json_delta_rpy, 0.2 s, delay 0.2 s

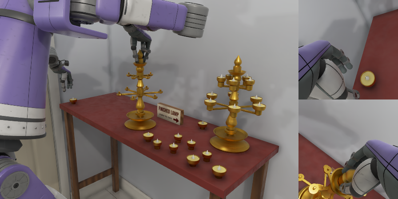R 470 -82 298, 1 1 -100, 98 -19 1, 19, tips 14 29 125, 24 62 125, 6 64 126, -10 42 56. L 506 426 99, 4 2 -100, -92 -40 -4, 46, tips 15 -16 125, 24 -78 125, 6 -77 125, -10 -40 66. Base. Camera -406 -649 431, 82 49 -29, 51 -86 1

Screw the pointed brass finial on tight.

{"right": {"grip": 0.25, "thumb": {"thumb_x": -1.3, "thumb_y": -14.5, "thumb_z": 3.3}, "index": {"index_x": 1.3, "index_y": 8.8, "index_z": 1.8}, "middle": {"middle_x": 0.2, "middle_y": 9.4, "middle_z": 2.9}}}
